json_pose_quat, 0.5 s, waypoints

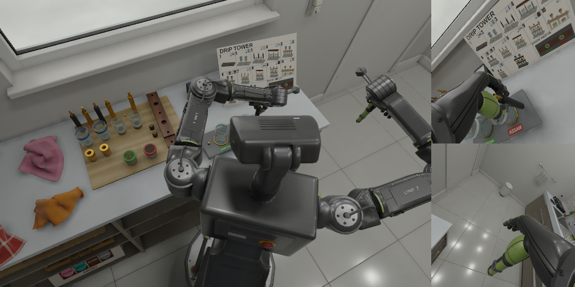R 489 -373 1134, -1 1 -100, 58 -82 -1, 96, tips 15 -12 123, 21 106 124, 4 106 125, -13 107 122, -28 104 102. L 559 35 962, 1 0 -100, -77 -64 -1, 14, tips 14 -30 124, 24 -58 125, 6 -60 125, -10 -43 56, -22 -42 50. Base. Camera -262 68 1941, 51 10 -85, 23 -97 3
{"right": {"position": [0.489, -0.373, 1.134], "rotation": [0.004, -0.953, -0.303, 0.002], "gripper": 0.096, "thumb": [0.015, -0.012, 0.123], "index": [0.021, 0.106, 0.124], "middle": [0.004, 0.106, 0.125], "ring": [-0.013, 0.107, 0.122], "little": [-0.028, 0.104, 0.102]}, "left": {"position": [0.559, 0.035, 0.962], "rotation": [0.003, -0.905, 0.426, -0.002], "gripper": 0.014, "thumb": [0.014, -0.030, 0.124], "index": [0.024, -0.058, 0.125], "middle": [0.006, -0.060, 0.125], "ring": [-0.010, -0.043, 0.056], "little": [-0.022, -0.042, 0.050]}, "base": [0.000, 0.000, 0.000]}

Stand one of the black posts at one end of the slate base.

{"right": {"rotation": [0.003, -0.953, -0.303, 0.002]}, "left": {"position": [0.558, 0.035, 0.957], "gripper": 0.000, "thumb": [0.015, -0.045, 0.119], "index": [0.022, -0.052, 0.122], "middle": [0.006, -0.053, 0.122], "ring": [-0.010, -0.042, 0.056], "little": [-0.021, -0.041, 0.051]}}
